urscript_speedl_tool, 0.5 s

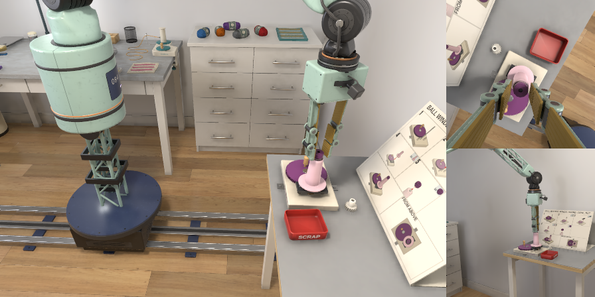R 261 499 707, 0 100 0, -96 0 -28, 38. Camera 1457, 0 58 82, 100 0 0

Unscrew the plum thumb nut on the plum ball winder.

speedl(in_tool([0.000, 0.000, 0.001, 0.00, -0.01, 1.52]), a=5)
rq_move(199)
